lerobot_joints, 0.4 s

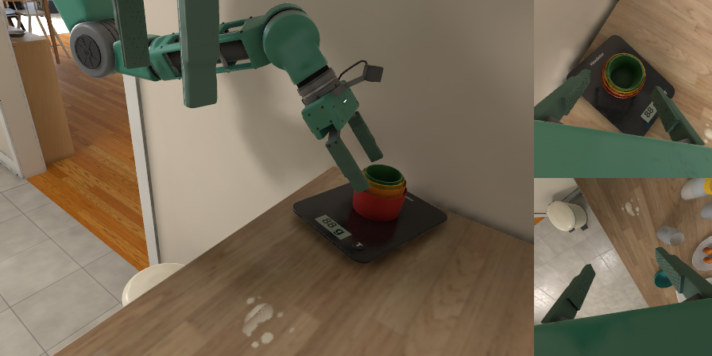R joints -28 24 76 12 121 146 -109, 516 34 1211, 0 1 -100, 98 -22 0, 104. L joints 15 -8 23 91 158 78 -22, 562 385 999, 62 16 -77, 25 -97 0, 104. Torso joints 524. Camera 769 -153 1295, -52 68 -51, 77 63 5
{"right_j1.pos": -27.5, "right_j2.pos": 24.5, "right_j3.pos": 76.1, "right_j4.pos": 11.6, "right_j5.pos": 121.3, "right_j6.pos": 146.5, "right_j7.pos": -108.8, "right_grip.pos": 100, "left_j1.pos": 14.9, "left_j2.pos": -8.2, "left_j3.pos": 22.6, "left_j4.pos": 91.2, "left_j5.pos": 158.2, "left_j6.pos": 77.5, "left_j7.pos": -22.3, "left_grip.pos": 100, "t1.pos": 524.3}

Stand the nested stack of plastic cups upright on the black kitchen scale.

{"right_j1.pos": -27.5, "right_j2.pos": 24.4, "right_j3.pos": 76.2, "right_j4.pos": 11.7, "right_j5.pos": 121.3, "right_j6.pos": 146.5, "right_j7.pos": -108.8, "right_grip.pos": 100, "left_j1.pos": 15.0, "left_j2.pos": -13.3, "left_j3.pos": 28.9, "left_j4.pos": 100.2, "left_j5.pos": 153.4, "left_j6.pos": 90.7, "left_j7.pos": -27.2, "left_grip.pos": 100, "t1.pos": 524.2}
